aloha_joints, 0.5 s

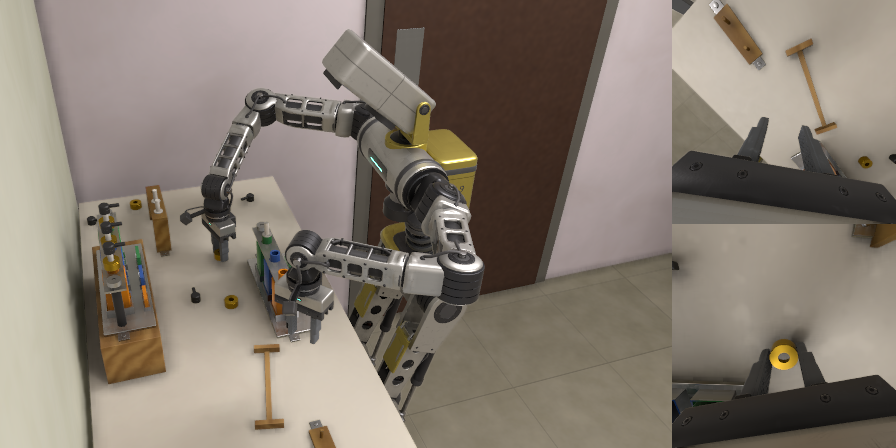R joints 95 33 -117 88 -85 66 37, 483 -171 877, 0 0 -100, 27 -96 0, 34. L joints 113 71 -109 109 97 -90 -103, 403 345 1023, 0 0 -100, 66 -75 0, 42. Torso joints 437. Base. Camera 706 1324 1983, -29 -78 -56, -94 33 3
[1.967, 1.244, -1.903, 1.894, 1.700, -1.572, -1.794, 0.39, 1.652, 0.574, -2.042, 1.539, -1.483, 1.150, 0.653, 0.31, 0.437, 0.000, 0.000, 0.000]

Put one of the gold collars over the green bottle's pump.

[1.968, 1.244, -1.902, 1.894, 1.701, -1.574, -1.794, 0.39, 1.853, 0.603, -1.961, 1.708, -1.362, 1.323, 0.508, 0.20, 0.436, 0.000, 0.000, 0.000]
